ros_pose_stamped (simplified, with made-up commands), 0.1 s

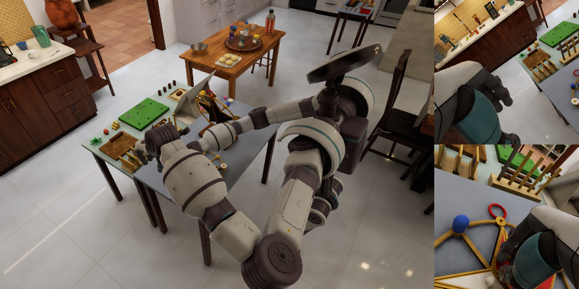R 680 229 840, -4 -1 -100, 90 -44 -3, 1, tips 21 45 152, 33 67 154, 9 65 153. L 464 582 1333, 4 0 -100, -100 0 -4, 50, tips 21 -23 153, 34 -93 155, 9 -93 155. Base. Camera -133 927 2085, 44 -54 -71, -78 -62 -2
right_pose: {position: {x: 0.6803, y: 0.2290, z: 0.8403}, orientation: {x: -0.849, y: -0.529, z: 0.017, w: 0.007}}
right_gripper: {position: 0.0012}
right_thumb: {thumb_x: 0.0206, thumb_y: 0.0446, thumb_z: 0.1519}
right_index: {index_x: 0.0331, index_y: 0.0671, index_z: 0.1536}
right_middle: {middle_x: 0.0086, middle_y: 0.0653, middle_z: 0.1530}
left_pose: {position: {x: 0.4636, y: 0.5824, z: 1.3332}, orientation: {x: -0.707, y: 0.707, z: -0.012, w: 0.014}}
left_gripper: {position: 0.0502}
left_thumb: {thumb_x: 0.0211, thumb_y: -0.0228, thumb_z: 0.1531}
left_index: {index_x: 0.0338, index_y: -0.0933, index_z: 0.1547}
left_middle: {middle_x: 0.0088, middle_y: -0.0933, middle_z: 0.1547}
base: {forward: 0.0000, left: 0.0000, turn_left: 0.000}

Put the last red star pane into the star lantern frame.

right_pose: {position: {x: 0.6816, y: 0.2294, z: 0.8374}, orientation: {x: -0.849, y: -0.529, z: 0.007, w: 0.003}}
right_gripper: {position: 0.0000}
right_thumb: {thumb_x: 0.0211, thumb_y: 0.0508, thumb_z: 0.1500}
right_index: {index_x: 0.0321, index_y: 0.0624, index_z: 0.1519}
right_middle: {middle_x: 0.0084, middle_y: 0.0641, middle_z: 0.1524}
left_pose: {position: {x: 0.4637, y: 0.5826, z: 1.3328}, orientation: {x: -0.707, y: 0.707, z: -0.012, w: 0.014}}
left_gripper: {position: 0.0506}
left_thumb: {thumb_x: 0.0213, thumb_y: -0.0223, thumb_z: 0.1530}
left_index: {index_x: 0.0337, index_y: -0.0934, index_z: 0.1547}
left_middle: {middle_x: 0.0088, middle_y: -0.0934, middle_z: 0.1547}
